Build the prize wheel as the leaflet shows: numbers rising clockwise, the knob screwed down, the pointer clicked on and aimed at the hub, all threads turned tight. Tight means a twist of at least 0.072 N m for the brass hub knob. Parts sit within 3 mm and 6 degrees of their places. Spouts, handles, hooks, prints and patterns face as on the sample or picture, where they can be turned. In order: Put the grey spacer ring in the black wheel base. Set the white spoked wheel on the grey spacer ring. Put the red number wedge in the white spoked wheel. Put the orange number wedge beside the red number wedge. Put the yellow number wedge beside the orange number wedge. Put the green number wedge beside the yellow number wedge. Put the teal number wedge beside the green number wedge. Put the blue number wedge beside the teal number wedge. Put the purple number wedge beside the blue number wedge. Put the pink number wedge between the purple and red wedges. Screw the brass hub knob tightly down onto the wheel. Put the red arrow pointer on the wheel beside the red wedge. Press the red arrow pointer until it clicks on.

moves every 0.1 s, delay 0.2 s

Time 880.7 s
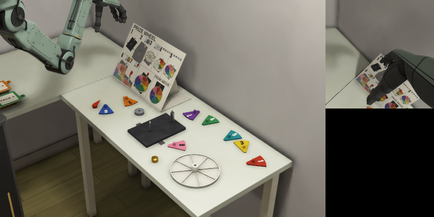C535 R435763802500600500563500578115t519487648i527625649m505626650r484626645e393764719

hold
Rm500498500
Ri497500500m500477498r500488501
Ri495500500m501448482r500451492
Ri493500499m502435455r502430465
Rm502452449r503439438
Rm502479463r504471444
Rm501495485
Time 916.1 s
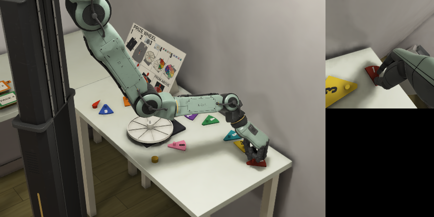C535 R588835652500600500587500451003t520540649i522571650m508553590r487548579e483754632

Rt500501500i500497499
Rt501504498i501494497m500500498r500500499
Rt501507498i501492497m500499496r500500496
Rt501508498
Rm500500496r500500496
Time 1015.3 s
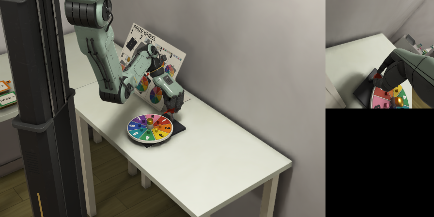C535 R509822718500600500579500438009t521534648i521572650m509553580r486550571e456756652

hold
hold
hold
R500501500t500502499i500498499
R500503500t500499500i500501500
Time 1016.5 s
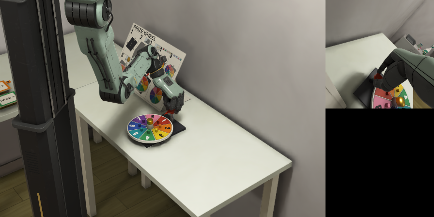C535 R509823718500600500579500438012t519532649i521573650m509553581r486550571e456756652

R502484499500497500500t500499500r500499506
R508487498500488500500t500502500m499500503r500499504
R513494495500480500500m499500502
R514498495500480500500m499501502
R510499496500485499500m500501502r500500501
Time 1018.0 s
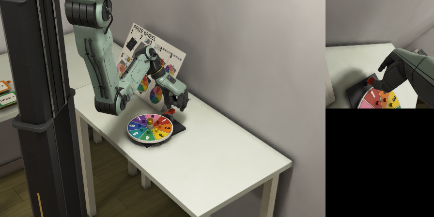C535 R511817714500600500594500465021t519528649i520584651m508552590r486548580e453760640

R474506493
R485510496
R495512499
R499508502
R499502504
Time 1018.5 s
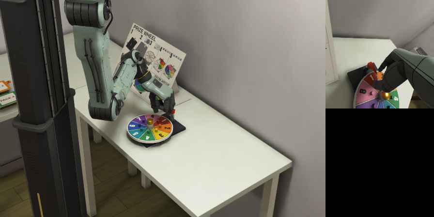C535 R498821711501600500594499465021t519528649i520584651m508552590r486548580e448762634

R499500504
hold
hold
R500498500
R501494498
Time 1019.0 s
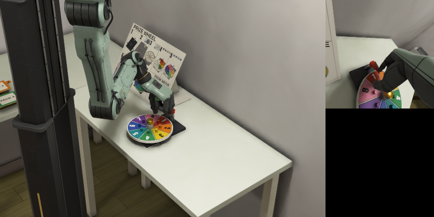C535 R497822712500600500594500465021t519528649i520584651m508552590r486548580e448761635

R504489496
R515490500
R527493505
R532496509
R531498510
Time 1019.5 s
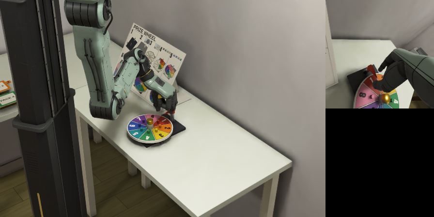C535 R502818712500600500594500465021t519528649i520584651m508552590r486548580e449761635

R524500507
R516500504
R508499502
hold
hold
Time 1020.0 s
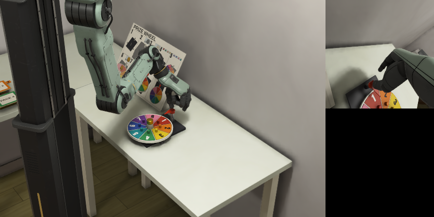C535 R515817716500600500594500465021t519528649i520584651m508552590r486548580e454759642

hold
hold
R492500498
R484500495
R474500492
R468500490
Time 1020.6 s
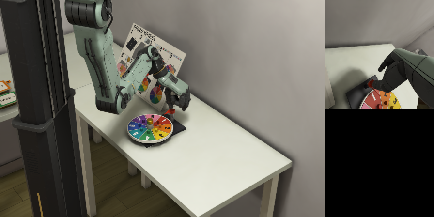C535 R513817715500600500594500465021t519528649i520584651m508552590r486548580e453759642

R468503490
R474506492
R486510496
R495512499
R498508504
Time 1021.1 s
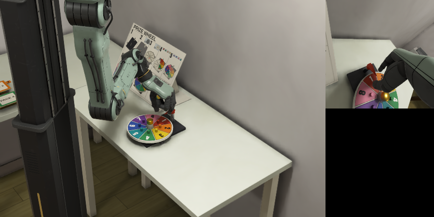C535 R498819711501600500594499465021t519528649i520584651m508552590r486548580e448762634

R498502507
R499500505
hold
hold
R500498500
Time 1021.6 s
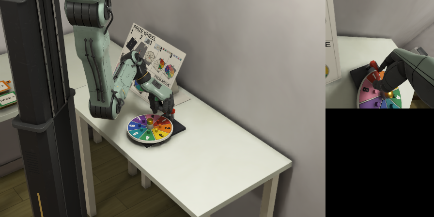C535 R497822713500600500594500465021t519528649i520584651m508552590r486548580e448761635

R501494497
R504489495
R515490499
R527493505
R533496509
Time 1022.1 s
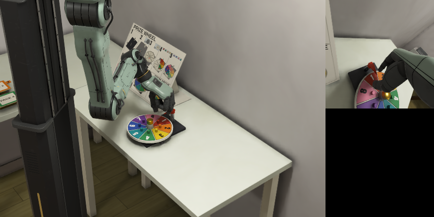C535 R498819711500600500594500465021t519528649i520584651m508552590r486548580e448761634

R533498510
R525500507
R516500504
R508499502
hold
